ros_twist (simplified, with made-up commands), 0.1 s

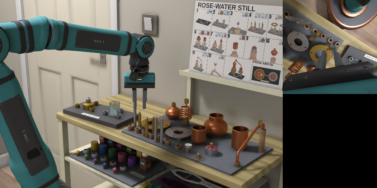R 423 10 111, 1 0 -100, -79 61 0, 23. Camera -443 -1133 598, 58 76 -29, 80 -61 0

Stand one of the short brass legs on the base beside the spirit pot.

twist: {linear: {x: -0.002, y: -0.001, z: -0.045}, angular: {x: 0.00, y: 0.00, z: 0.00}}
gripper: {position: 0.023}
